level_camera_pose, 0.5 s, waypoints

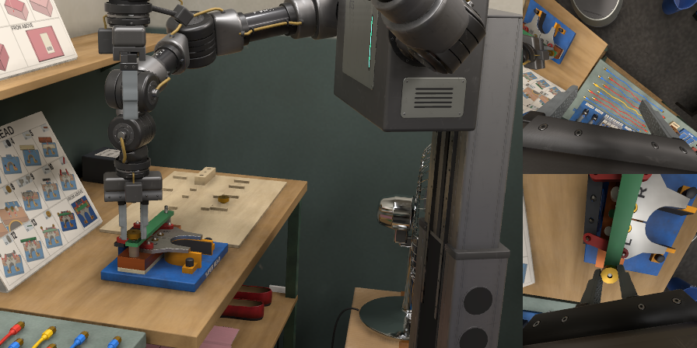R -237 562 1496, 0 100 0, 98 0 19, 27. L -194 244 1209, 0 100 0, 16 0 -99, 110. Base. Camera 665, 1 28 96, 100 -3 0
R441641624500600500598500519027 L451561552500600500516500401110 B500500500

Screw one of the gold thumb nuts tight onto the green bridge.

R441640624500600500559500419000 L452561552
